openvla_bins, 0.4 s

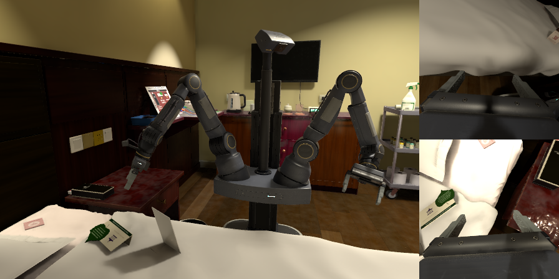R -348 182 1114, -47 88 5, -23 -17 96, 110. L 590 216 1007, -48 75 -46, -87 -33 37, 110. Base. Camera 559, -1 -98 -21

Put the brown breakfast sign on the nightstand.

185 124 74 128 98 128 254 128 128 128 128 128 128 255 128 128 128
